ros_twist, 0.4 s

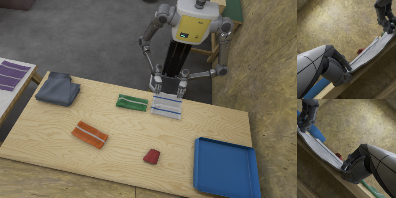R 511 -173 10, 77 -2 -64, 64 16 75, 7, tips 16 38 134, 25 60 136, 6 62 135, -11 58 132. L 516 26 10, 76 -2 -64, -63 19 -75, 10, tips 16 -35 134, 25 -60 135, 6 -62 135, -11 -59 131. Base. Camera 1136 -251 1150, -43 0 -90, -15 99 8

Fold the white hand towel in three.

right_twist: {linear: {x: 0.004, y: 0.002, z: 0.005}, angular: {x: 0.00, y: 0.00, z: 0.00}}
right_gripper: {position: 0.000}
right_thumb: {thumb_x: 0.001, thumb_y: 0.012, thumb_z: 0.001}
right_index: {index_x: -0.001, index_y: -0.015, index_z: -0.001}
right_middle: {middle_x: 0.000, middle_y: -0.015, middle_z: 0.001}
right_ring: {ring_x: 0.000, ring_y: -0.009, ring_z: 0.000}
left_twist: {linear: {x: 0.004, y: -0.001, z: 0.003}, angular: {x: 0.00, y: 0.00, z: 0.00}}
left_gripper: {position: 0.000}
left_thumb: {thumb_x: 0.002, thumb_y: -0.013, thumb_z: 0.000}
left_index: {index_x: 0.000, index_y: 0.012, index_z: 0.000}
left_middle: {middle_x: 0.000, middle_y: 0.015, middle_z: 0.000}
left_ring: {ring_x: 0.000, ring_y: 0.012, ring_z: 0.000}
cmd_vel: {linear: {x: 0.000, y: 0.000}, angular: {z: 0.000}}
